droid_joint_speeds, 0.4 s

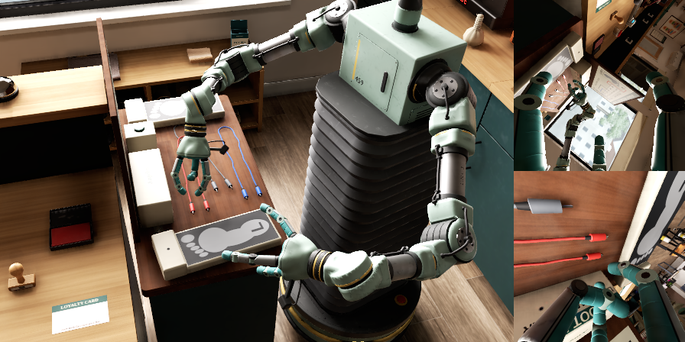R joints 57 31 -57 90 88 -79 15, 612 -85 60, 34 48 -81, 48 66 59, 34, tips 0 29 102, 20 12 147, -20 12 147. L joints 49 48 -26 73 -86 80 -20, 630 285 231, 44 -85 -28, 86 30 42, 142, tips 0 82 147, 71 -41 147, -71 -41 147. Torso joints 410. Base. Camera 1004 905 1122, -38 -62 -68, -87 50 3

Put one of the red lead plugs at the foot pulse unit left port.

[-0.17, -0.07, 0.06, -0.13, -0.14, 0.12, -0.18, 0.76, 0.000, 0.000, 0.000, 0.000, 0.000, 0.000, 0.000, 0.000, 0.000, 0.00, 0.00, 0.00, 0.00, 0.00, 0.00, 0.00, 0.00, 0.000, 0.000, 0.000, 0.000, 0.000, 0.000, 0.000, 0.000, 0.000, -0.001, 0.000, 0.000, 0.000]
